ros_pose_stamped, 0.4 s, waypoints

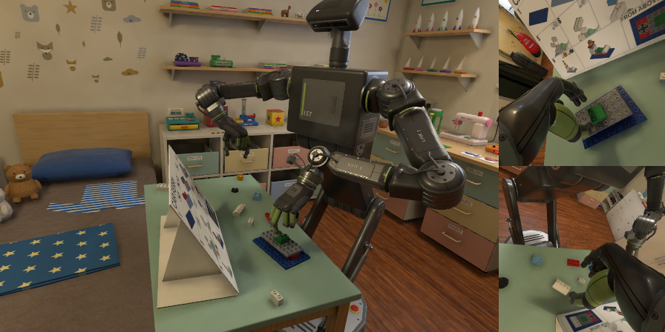R 292 -204 215, 0 0 -100, -53 85 0, 34, tips 15 13 125, 15 81 126, 6 44 75, -10 40 66, -21 39 60. L 367 101 85, -1 1 -100, -99 15 1, 41, tips 15 -19 124, 23 -75 125, 6 -74 125, -10 -40 66, -22 -39 60. Base. Camera 977 558 553, -66 -67 -35, -72 69 4
right_pose: {position: {x: 0.2922, y: -0.2039, z: 0.2150}, orientation: {x: 0.274, y: -0.962, z: 0.000, w: 0.000}}
right_gripper: {position: 0.0344}
right_thumb: {thumb_x: 0.0154, thumb_y: 0.0128, thumb_z: 0.1246}
right_index: {index_x: 0.0146, index_y: 0.0810, index_z: 0.1256}
right_middle: {middle_x: 0.0061, middle_y: 0.0436, middle_z: 0.0745}
right_ring: {ring_x: -0.0098, ring_y: 0.0401, ring_z: 0.0657}
right_little: {little_x: -0.0214, little_y: 0.0391, little_z: 0.0595}
left_pose: {position: {x: 0.3672, y: 0.1008, z: 0.0852}, orientation: {x: -0.651, y: 0.759, z: 0.007, w: 0.001}}
left_gripper: {position: 0.0406}
left_thumb: {thumb_x: 0.0148, thumb_y: -0.0191, thumb_z: 0.1241}
left_index: {index_x: 0.0235, index_y: -0.0749, index_z: 0.1249}
left_middle: {middle_x: 0.0060, middle_y: -0.0745, middle_z: 0.1249}
left_ring: {ring_x: -0.0099, ring_y: -0.0398, ring_z: 0.0657}
left_little: {little_x: -0.0216, little_y: -0.0387, little_z: 0.0599}
base: {forward: 0.0000, left: 0.0000, turn_left: 0.000}

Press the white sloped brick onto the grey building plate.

right_pose: {position: {x: 0.2916, y: -0.2037, z: 0.2146}, orientation: {x: 0.275, y: -0.962, z: 0.000, w: -0.003}}
right_gripper: {position: 0.0342}
right_thumb: {thumb_x: 0.0153, thumb_y: 0.0128, thumb_z: 0.1246}
right_index: {index_x: 0.0146, index_y: 0.0821, index_z: 0.1256}
right_middle: {middle_x: 0.0061, middle_y: 0.0438, middle_z: 0.0741}
right_ring: {ring_x: -0.0099, ring_y: 0.0404, ring_z: 0.0649}
right_little: {little_x: -0.0207, little_y: 0.0395, little_z: 0.0590}
left_pose: {position: {x: 0.3661, y: 0.0930, z: 0.1043}, orientation: {x: -0.627, y: 0.779, z: 0.002, w: 0.000}}
left_gripper: {position: 0.0596}
left_thumb: {thumb_x: 0.0148, thumb_y: -0.0061, thumb_z: 0.1241}
left_index: {index_x: 0.0235, index_y: -0.0869, index_z: 0.1249}
left_middle: {middle_x: 0.0060, middle_y: -0.0875, middle_z: 0.1249}
left_ring: {ring_x: -0.0099, ring_y: -0.0398, ring_z: 0.0656}
left_little: {little_x: -0.0214, little_y: -0.0387, little_z: 0.0600}
base: {forward: 0.0000, left: -0.0001, turn_left: 0.000}
